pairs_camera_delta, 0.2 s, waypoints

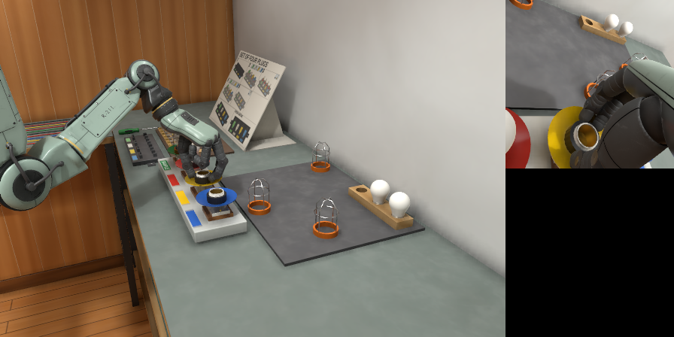R -123 9 1061, 3 92 40, 97 7 -23, 37, tips 19 28 149, 31 84 150, 8 84 149, -13 51 67. Base. Camera 512, -3 -92 -39

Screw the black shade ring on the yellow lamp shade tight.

position x=+0 y=-2 z=+0 rotation rx=-0.1 ry=+11.0 rz=+4.8 grip=+1 thumb thumb_x=+0 thumb_y=-1 thumb_z=+0 index index_x=+0 index_y=+1 index_z=+0 middle middle_x=+0 middle_y=+1 middle_z=+0 ring ring_x=+0 ring_y=+0 ring_z=+0 | base forward=+0 left=+0 turn_left=+0.0
